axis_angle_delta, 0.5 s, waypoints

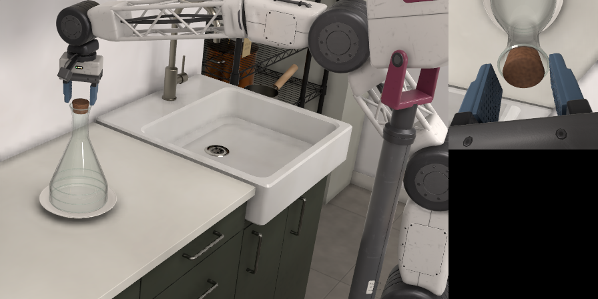R 519 731 1204, 0 0 -100, 24 97 0, 50. Camera -1200 816 1933, 87 -23 -44, -21 -97 10

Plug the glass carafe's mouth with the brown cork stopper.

position: 0.0 0.0 0.4; gripper: 0.1
